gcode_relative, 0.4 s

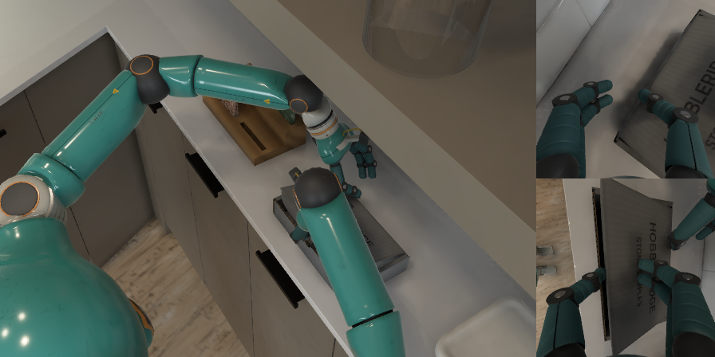R 539 -1 86, 32 30 -90, 94 0 33, 43, tips 0 -35 146, 12 26 146, -12 25 145. L 673 53 68, 35 -42 -84, -86 -50 -11, 35, tips 0 26 145, 12 -26 147, -12 -26 147. Base. Camera 91 -538 1002, 35 56 -75, 85 -53 0

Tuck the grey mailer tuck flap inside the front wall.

T1 G91 G1 X-2.0 Y0.5 Z-6.9 A-0.1 B-3.8 C-0.2 S27.5
T1 M100 (thumb) 0.0 -1.0 -0.1
T1 M100 (middle) 0.0 0.9 1.0
T2 G91 G1 X0.0 Y0.0 Z0.0 A0.0 B0.0 C0.0 S45.0
T2 M100 (thumb) 0.0 0.9 0.2
